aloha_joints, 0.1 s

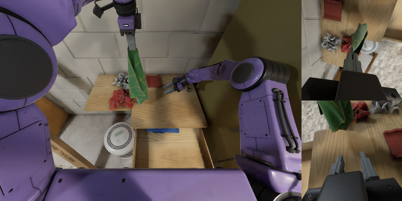R joints 117 10 9 72 65 -69 -105, 598 -109 993, 0 77 -64, 100 0 0, 40. L joints 156 -16 7 62 39 -98 -47, 570 79 1310, 17 0 -98, -98 0 -17, 2. Torso joints 823. Base. Head 0 54. Camera 123 0 1528, 58 0 -81, 0 -100 0
[2.719, -0.284, 0.118, 1.084, 0.687, -1.712, -0.813, 0.02, 2.034, 0.177, 0.153, 1.263, 1.127, -1.209, -1.831, 0.43, 0.823, 0.000, 0.000, 0.000, -0.001, 0.949]

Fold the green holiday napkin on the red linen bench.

[2.719, -0.284, 0.119, 1.084, 0.688, -1.713, -0.812, 0.00, 2.034, 0.177, 0.153, 1.263, 1.127, -1.209, -1.831, 0.43, 0.823, 0.000, 0.000, 0.001, -0.001, 0.946]
